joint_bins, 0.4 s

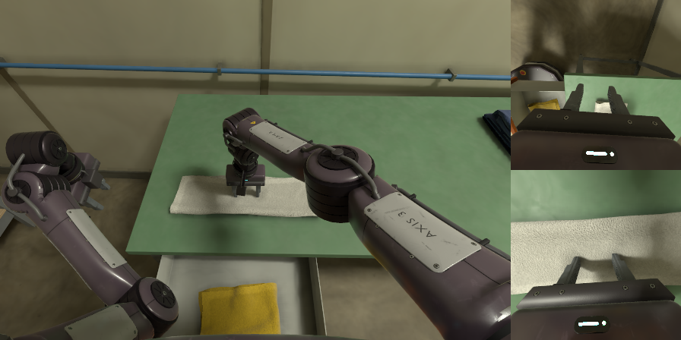R joints 71 -16 -103 20 -70 1 128, 565 29 820, 0 0 -100, 0 100 0, 59. L joints 21 -10 43 107 -40 -115 -95, 467 394 957, 14 -1 -99, 99 -1 14, 45. Torso joints 795. Base. Head 0 52. Camera 131 2 1499, 61 0 -79, 0 -100 0

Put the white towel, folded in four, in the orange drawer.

126 122 124 116 129 133 124 114 128 128 128 128 128 128 128 105 128 128 128 128 128 128
